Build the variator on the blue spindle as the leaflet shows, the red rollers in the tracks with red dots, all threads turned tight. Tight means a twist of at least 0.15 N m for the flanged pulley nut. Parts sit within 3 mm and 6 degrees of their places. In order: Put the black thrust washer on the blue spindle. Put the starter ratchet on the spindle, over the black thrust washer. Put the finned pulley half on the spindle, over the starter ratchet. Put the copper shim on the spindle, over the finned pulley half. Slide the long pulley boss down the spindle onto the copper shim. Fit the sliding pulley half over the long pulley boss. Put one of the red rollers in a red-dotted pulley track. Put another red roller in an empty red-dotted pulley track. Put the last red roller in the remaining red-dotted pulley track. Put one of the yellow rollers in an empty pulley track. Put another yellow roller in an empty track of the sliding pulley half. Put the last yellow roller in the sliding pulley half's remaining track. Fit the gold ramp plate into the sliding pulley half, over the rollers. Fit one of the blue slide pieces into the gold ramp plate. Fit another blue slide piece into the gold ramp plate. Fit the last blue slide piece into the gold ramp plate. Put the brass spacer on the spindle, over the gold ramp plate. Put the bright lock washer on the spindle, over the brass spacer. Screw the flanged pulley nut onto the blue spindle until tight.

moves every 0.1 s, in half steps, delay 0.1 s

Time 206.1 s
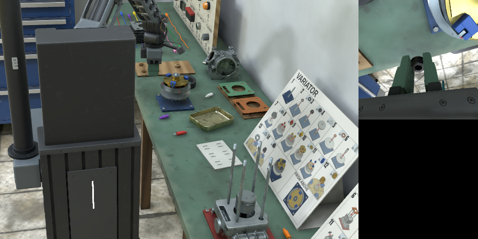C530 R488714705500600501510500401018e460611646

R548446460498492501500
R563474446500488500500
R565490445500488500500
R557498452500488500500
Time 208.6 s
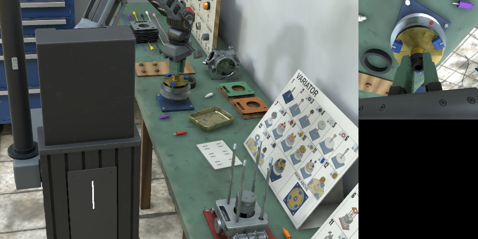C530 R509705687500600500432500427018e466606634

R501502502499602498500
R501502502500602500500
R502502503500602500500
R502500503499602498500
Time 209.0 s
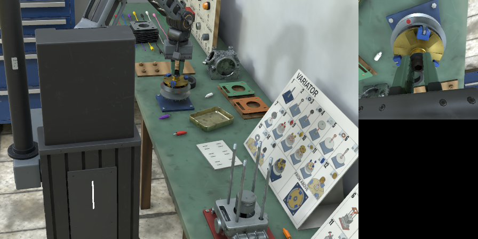C530 R509705686500600500400500496018e466606634

R502500503499602498500
R502500503500602500500
R504500502500602500500
R504500502499602498500
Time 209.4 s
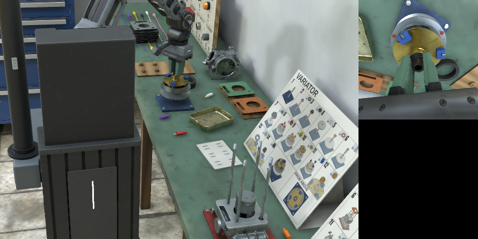C530 R509705687500600500426500567018e466606634

R504500502499602498500
R504500502499600498500
R504500502499600498500
R505500501499602498500
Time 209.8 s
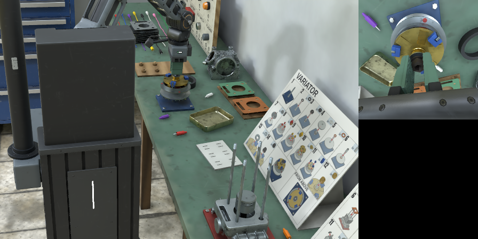C530 R509705687500600500494500600018e466606634

R504500500499602498500
R504498500499602498500
R504498500497602499500
R504498500497602499500
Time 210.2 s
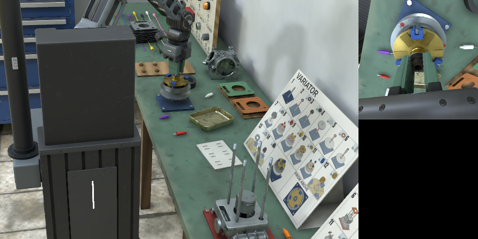C530 R509705687500600501566500575018e466606634

R503498498499602498500
R503498498499602498500
R503498498497602499500
R503498498497602499500
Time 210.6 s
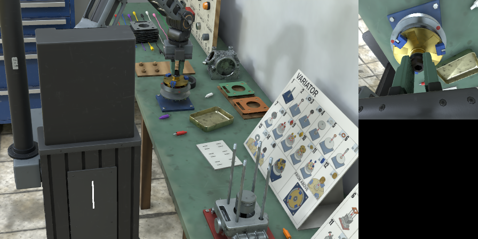C530 R509705687500600501600500507018e466606634

R502498499497594499500
R502498499499558498500
R502498499500520500500
R502498499500504500500
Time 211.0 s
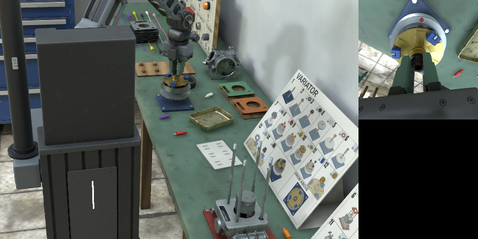C530 R509705687500600500589500454018e466606634

hold
R502498499500500500510
hold
hold
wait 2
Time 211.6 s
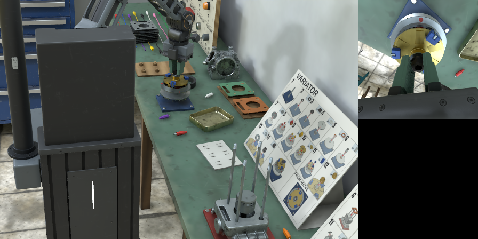C530 R509705687500600500588500453019e466606634

hold
R500500500500492500500
R500500500500454500500
R500500500500416500500
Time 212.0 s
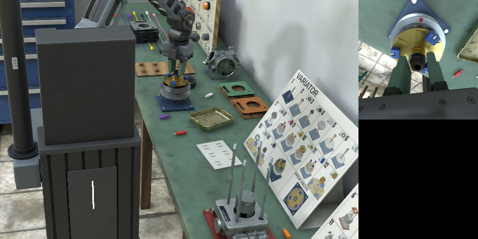C530 R510705687500600500592500460028e466606634

R500500500500400500500
R499500498500396500500
R499500498500394500500
R500500500500394500500
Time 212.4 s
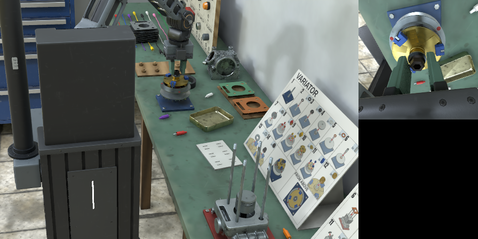C530 R509705687500600500594500535028e466606634

R501500502501396502500
R500500500501396502500
R500500500500396500500
R500500500500396500500
